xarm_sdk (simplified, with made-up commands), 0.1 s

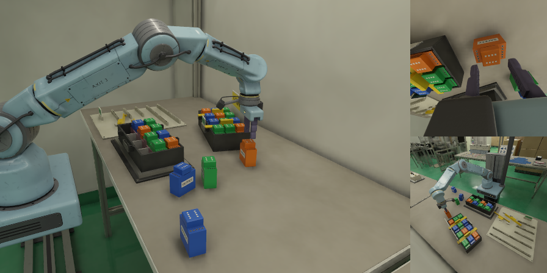R 724 -66 105, 1 -1 -100, -29 -96 0, 48. Base. Camera 167 -788 441, 45 81 -38, 88 -48 1
arm.set_servo_cartesian([724.0, -65.6, 105.0, 179.7, -0.6, -16.9])
arm.set_gripper_position(570)
base.move(0.0, 0.0, 0.0)

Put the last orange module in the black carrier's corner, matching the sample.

arm.set_servo_cartesian([723.3, -66.3, 100.5, 179.8, -0.2, -17.1])
base.move(0.0, -0.1, 0.0)
